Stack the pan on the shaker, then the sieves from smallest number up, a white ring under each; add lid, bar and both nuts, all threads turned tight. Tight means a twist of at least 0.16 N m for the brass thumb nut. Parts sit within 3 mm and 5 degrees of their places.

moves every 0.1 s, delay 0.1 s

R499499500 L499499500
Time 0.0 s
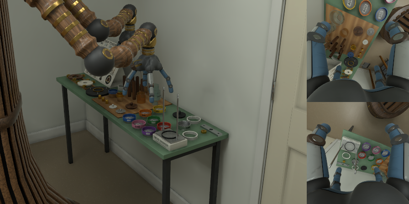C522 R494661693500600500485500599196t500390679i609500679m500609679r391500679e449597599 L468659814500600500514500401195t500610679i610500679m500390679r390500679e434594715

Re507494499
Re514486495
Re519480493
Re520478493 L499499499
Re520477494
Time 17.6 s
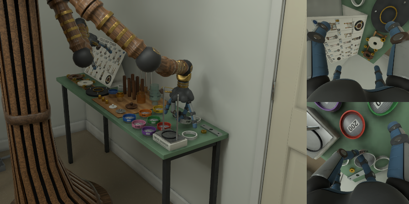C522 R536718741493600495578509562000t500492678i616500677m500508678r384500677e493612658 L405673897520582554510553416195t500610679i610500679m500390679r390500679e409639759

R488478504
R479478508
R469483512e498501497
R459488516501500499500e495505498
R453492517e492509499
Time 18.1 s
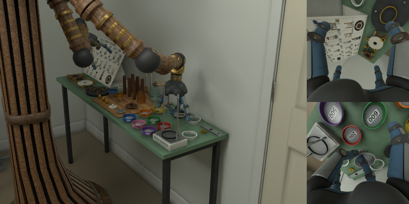C522 R523709746494600496578507562000t500492678i616500677m500508678r384500677e492613654 L405673897520582554510553416195t500610679i610500679m500390679r390500679e409638759

R449495516501501499500e489512501
R449496514501501498500e488513500
R448497510502500498500e486514497
R449498504502500498500e484513493
R453499495502500498500e484510487
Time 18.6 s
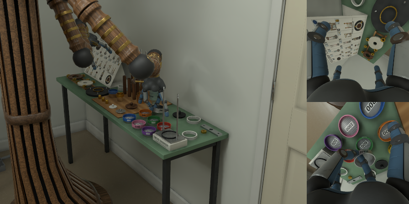C522 R495707753498600498579502561000t500492678i616500677m500508678r384500677e484620652 L405673897520582554510553416195t500610679i610500679m500390679r390500679e409639759

R460500487503501497500e485507480
R469500476503501497500
R477500466502501497500
R486501456502501497500
R494502450502501498500
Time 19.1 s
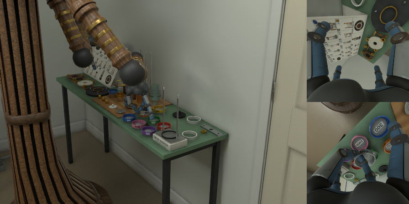C522 R480707738505600504580494560000t500492678i616500677m500508678r384500677e475620633 L405673897520582554510553416195t500610679i610500679m500390679r390500679e409639759

R501502447502501498500
R506502447502500498500
R511501448502500498500
R515501450501501498500
R521503454501501497500e492470465
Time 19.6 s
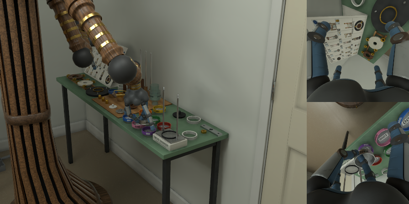C522 R484709710510599508580487558000t500492678i616500677m500508678r384500677e467606606 L405673897520582554510553416195t500610679i610500679m500390679r390500679e409639759

R527503459501500498500e496471472
R534503468501500498500e501476482
R539504479t500513492m500478485r501500500e507483492
R540505490501499499500
R537506499
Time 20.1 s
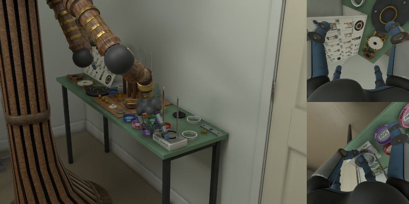C522 R503712694513599510579484558000t500492678i616500677m500508678r385500677e469594598 L405673897520582554510553416195t500610679i610500679m500390679r390500679e408639759

R529505505
R520504508
R510502506
hold
hold
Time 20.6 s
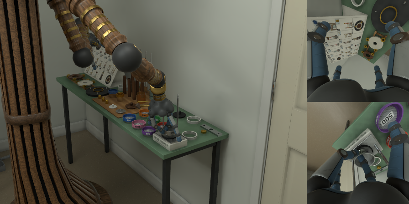C522 R513714696513599510579484559000t500492678i616500677m500508678r385500677e474595603 L405673897520582554510553416195t500610679i610500679m500390679r390500679e409639759

R498499501500500499500
hold
hold
hold
R499502500501499498500
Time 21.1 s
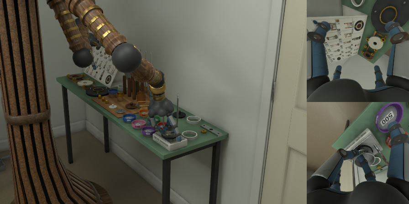C522 R513714696514599510579483559000t500492678i616500677m500508678r385500677e474595603 L405673897520582554510553416195t500610679i610500679m500390679r390500679e409639759

R500506500502498497500
R500507500
R499507500501499499500
R498504500
R497501499499500500500
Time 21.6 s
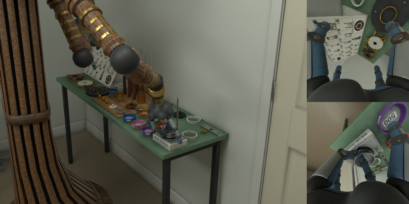C522 R513718696516598513577480560000t500492678i616500677m500508678r385500677e471597602 L405673897520582554510553416195t500610679i610500679m500390679r390500679e409639759

R498500500498500502500
R499500502497500504500
hold
R500499501499500501500
hold
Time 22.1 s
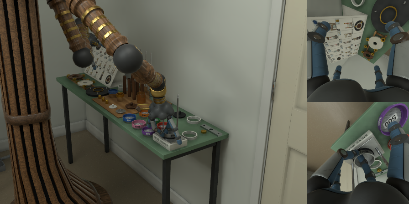C522 R513718696512599509578485561000t500492678i616500677m500508678r385500677e475596605 L405673897520582554510553416195t500610679i610500679m500390679r390500679e409639759

R499499500
hold
hold
Rt500510494m501483489
R499500500t500503498m500494497
Rt500499500m500501500
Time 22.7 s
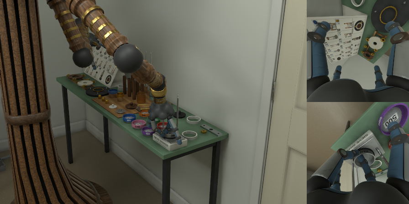C522 R513718696512599509578485561000t500492678i616500677m500509679r385500677e475596605 L405673897520582554510553416195t500610679i610500679m500390679r390500679e409639759

Rm500501500
Rt500498500m500501499
Rt500497500m500502499
R499496501t500493500i506500497m500506499r494500497
R499492501t500492501i517500491m500507500r484500491
R499489500t500496501i517500490m500505501r480500488
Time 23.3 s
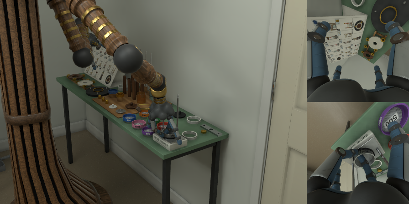C522 R513717696512599509578485561009t500485678i619500676m500514678r382500676e475596604 L405673897520582554510553416195t500610679i610500679m500390679r390500679e409639759

R497487500i516500489r480500488
R491481496500501500500i514500490r485500489e500488491
R485475491i512500491r491500493
R486466491499503500500r495500496
R491457495499504501500i503500497r497500497
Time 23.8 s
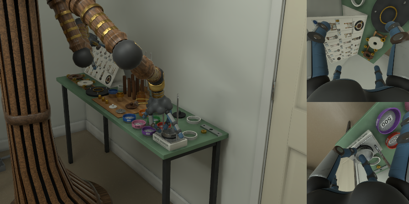C522 R509707694512599509579485560015t500483679i644500659m500517679r356500660e473589598 L405673897520582554510553416195t500610679i610500679m500390679r390500679e409639759

R499452502499505502500
R508451508499506502500i501500499r499500499e514479500
R518456515499506502500i504500496e522482509
R526464520499506502500e526488517
R533474524498506502500i504500496e530494525
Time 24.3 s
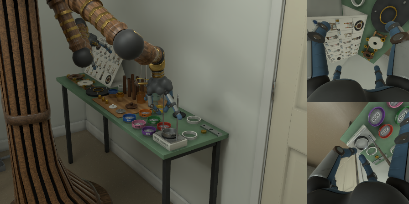C522 R514683697510599506585488551015t500483679i643500660m500517679r354500657e480579599 L405673897520582554510553416195t500610679i610500679m500390679r390500679e409639759

R538483528498507502500e532498532
R540494531499508503500e531504538
R539504534499508503500e529509542
R535513537499509502500e526514546
R529518540499510501500e522517549
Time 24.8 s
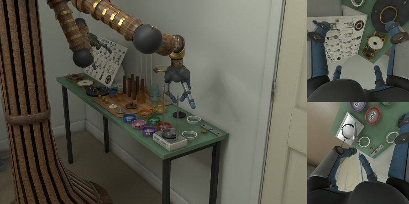C522 R535679713505600502592495538015t500483679i643500660m500517679r354500657e497582620 L405673897520582554510553416195t500610679i610500679m500390679r390500679e409639759

R521522543499510500500e517519550
R516524544500509500500e514520551
R512527544500509500500e510520551 L498500500
R509528544500508500500e508519552
R506529545500507500500e505518553
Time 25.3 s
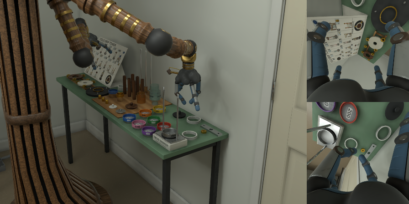C522 R546693736501600500598499521015t500483679i643500660m500517679r354500657e505592648 L405673897520582554510553416195t500610679i610500679m500390679r390500679e409639759

R504529544500507500500e502517553
R502531543500506499500e498516553
R502532541501506499500e495515553
R501532535501505499500e493514549
R500532527501503499500e491513542
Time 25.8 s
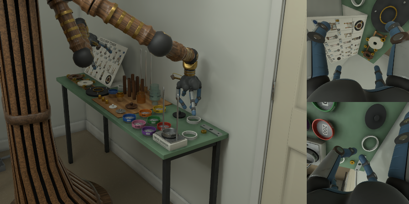C522 R549710759499600499600501508015t500483679i643500660m500517679r354500657e504600677 L405673897520582554510553416195t500610679i610500679m500390679r390500679e409638759

R500528516
R499522507500501498500
R500512501
R499504500501500499500
hold
